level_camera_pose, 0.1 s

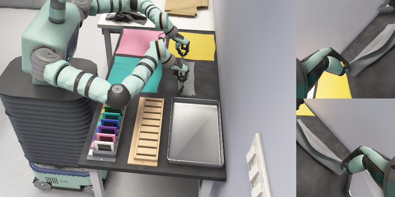R 145 903 1045, 6 100 0, 99 -6 -10, 0, tips 13 36 102, 14 48 104, 6 38 53. L 165 902 1240, 5 100 -1, -99 5 10, 0, tips 14 -36 103, 14 -48 104, 5 -38 53. Base. Camera 973, 0 70 72, 100 0 0
R536726511506600500599494490000t500500500i500500500m500500500 L541725560505600499401505510000t500500500i500500500m500500500 B500500500

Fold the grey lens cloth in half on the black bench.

R533729511506600500599494490000t500503499i500495498 L538728560506600499401506510000t500496499i501505498
